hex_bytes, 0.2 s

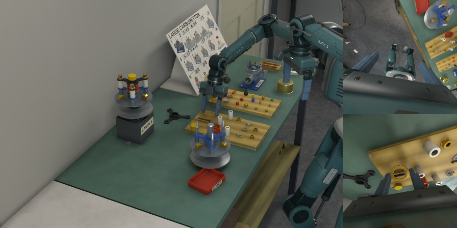R 139 1146 1903, -16 94 -29, 87 0 -49, 50. L 377 806 1477, 0 100 0, -30 0 96, 110. Base. Camera 1198, -1 52 85, 100 2 0

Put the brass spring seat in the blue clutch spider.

68887B6AB78083B6969A5800800800800800800000800800800
